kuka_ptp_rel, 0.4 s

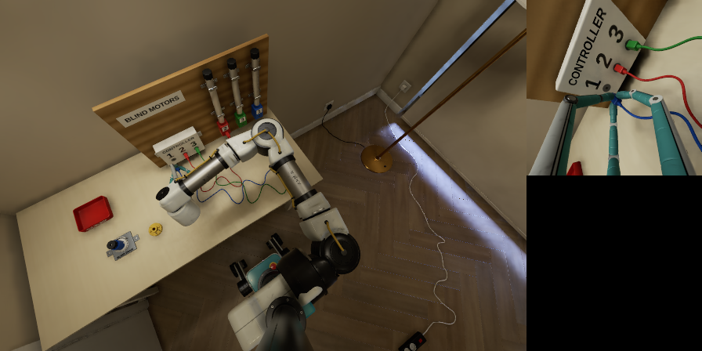R joints 105 11 -97 105 -144 95 102, 673 76 85, 84 -9 -53, -52 6 -85, 8, tips 0 -6 198, 9 5 199, -13 6 198. Torso joints 220. Camera 174 -34 915, 30 -20 -93, -56 -83 0

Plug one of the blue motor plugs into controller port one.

PTP_REL {A1 -0.16, A2 1.09, A3 0.25, A4 -2.20, A5 0.40, A6 -3.40, A7 -2.87}
GRIP(13.4)
SET_thumb({thumb_x 0.0, thumb_y 1.2, thumb_z 0.0})
SET_index({index_x -2.2, index_y -0.1, index_z -0.2})
SET_middle({middle_x 1.3, middle_y -1.1, middle_z -1.2})
